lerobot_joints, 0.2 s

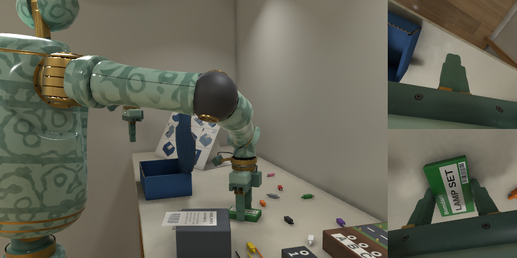R joints 89 58 -105 96 104 -79 124, 478 -340 814, 0 0 -100, 87 49 0, 53. L joints 102 56 -97 118 122 -103 86, 433 246 952, -1 0 -100, 14 99 0, 0. Torso joints 301. Base. Camera -128 -978 1165, 57 81 -14, 81 -58 -3
{"right_j1.pos": 88.7, "right_j2.pos": 58.0, "right_j3.pos": -105.3, "right_j4.pos": 96.3, "right_j5.pos": 104.2, "right_j6.pos": -79.1, "right_j7.pos": 123.7, "right_grip.pos": 49, "left_j1.pos": 101.7, "left_j2.pos": 55.9, "left_j3.pos": -97.3, "left_j4.pos": 117.8, "left_j5.pos": 121.8, "left_j6.pos": -103.1, "left_j7.pos": 85.9, "left_grip.pos": 0, "t1.pos": 300.6, "forward.pos": 0.0, "left.pos": 0.0, "turn_left.pos": 0.0}

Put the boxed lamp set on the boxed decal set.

{"right_j1.pos": 89.6, "right_j2.pos": 58.4, "right_j3.pos": -105.1, "right_j4.pos": 96.9, "right_j5.pos": 105.0, "right_j6.pos": -80.2, "right_j7.pos": 124.1, "right_grip.pos": 44, "left_j1.pos": 101.7, "left_j2.pos": 56.0, "left_j3.pos": -97.3, "left_j4.pos": 117.8, "left_j5.pos": 121.8, "left_j6.pos": -103.1, "left_j7.pos": 85.9, "left_grip.pos": 0, "t1.pos": 300.7, "forward.pos": 0.0, "left.pos": 0.0, "turn_left.pos": 0.0}
